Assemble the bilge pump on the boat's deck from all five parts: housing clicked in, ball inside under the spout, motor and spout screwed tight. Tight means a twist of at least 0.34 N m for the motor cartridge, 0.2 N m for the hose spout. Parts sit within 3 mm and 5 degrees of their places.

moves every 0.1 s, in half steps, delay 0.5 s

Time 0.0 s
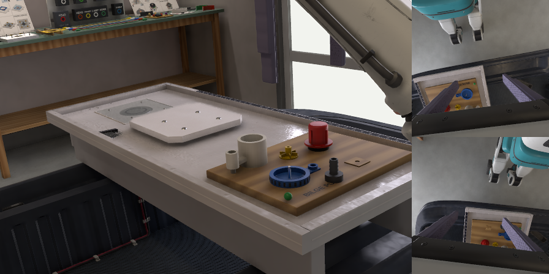C519 R618539493500600500417500444128e687491469 L535545447500600500417500444128e512490377

hold
B500500503
B501500511
B502500523
B503500534
R497500499 L497500499 B504500545
L499500498 B505500554
R497500499 B505500561
L499500498 B506501568
B507501573
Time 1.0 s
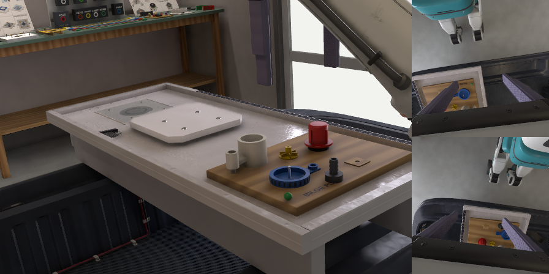C519 R612539494500600500420500440128e683491472 L531545444500600500420500440128e511490374

B507500576
B506500577
R500500500 B506501577
B507501576
B507500572
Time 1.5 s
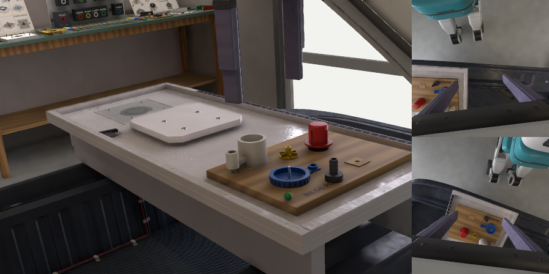C519 R584539491500600500435500424128e659491486 L516545424500600500435500424128e512490353

B506500566
B505500559
B504500551
R501500502 B503500542
B503501532
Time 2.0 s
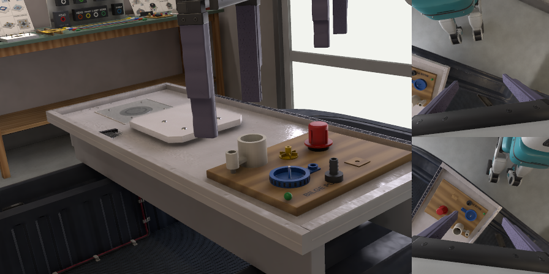C519 R549539479500600500460500408128e623491495 L504545395500600500460500408128e521490326

L501500502 B502501521
B501500509
R504500502 L499500503
hold
hold
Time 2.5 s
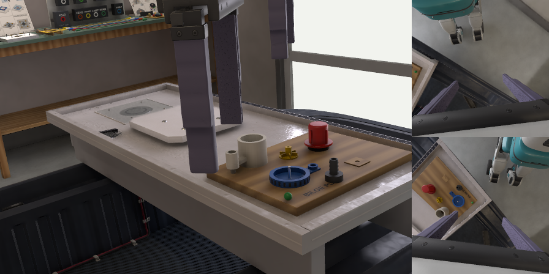C519 R528539465500600500479500402128e596491496 L501545374500600500479500402128e532490308

hold
hold
hold
R503514517500508500500
R506528534500518500500
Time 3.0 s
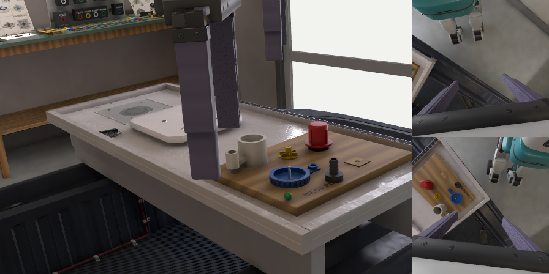C519 R526539463500600500482500402128e591491496 L500545372500600500482500402128e534490306

R509544555500528500500
R512556569500534500500
R515564577500538500500
R513564578500540500460
R513564578502538499460
R513564578502538499460
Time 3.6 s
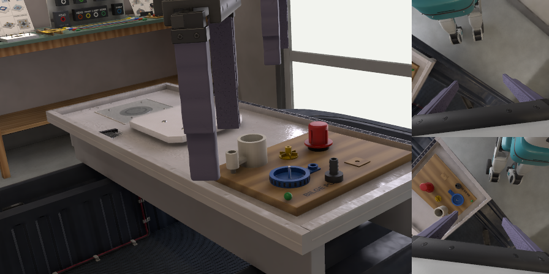C519 R527542467500600500475500403128e593493498 L500545371500600500482500402128e534490306

R513564578500540500500
R513564578500540500460
R513564578502538499460
R513562578503538501460e522554522
R513562578503540501471e521556520
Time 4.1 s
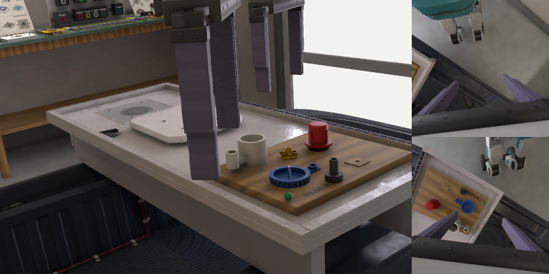C519 R530559487500600500443500418128e601504508 L500545372500600500482500402128e534490306

R513564578502540499500
R513564578502538499500
R513564578500538500500
R512564576501538502500
R512562569503534501500
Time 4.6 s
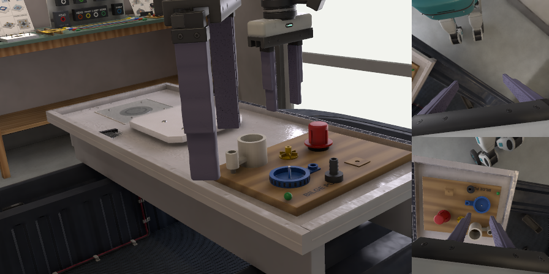C519 R534577509500600500417500444044e608518515 L500545371500600500482500402128e534491306

R508556546502524499500
R503544521
R501524506503504501500
hold
hold
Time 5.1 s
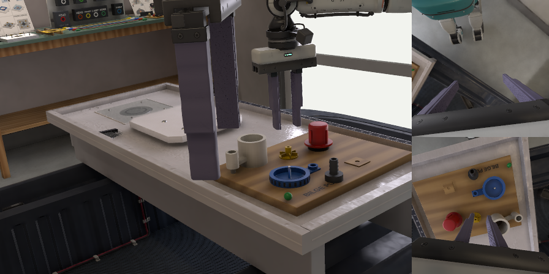C519 R538594530500600499402500479035e612529518 L500545372500600500482500402128e534491306

hold
R498512501
R498524501498498501500
R498528501
R500526500500500500465
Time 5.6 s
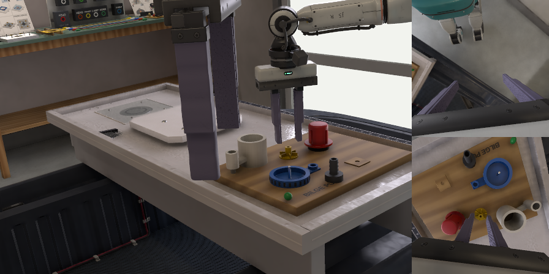C519 R539604536500600500400500490035e612532519 L500545372500600500482500402128e534491306

R499516498
hold
R500500500
hold
hold
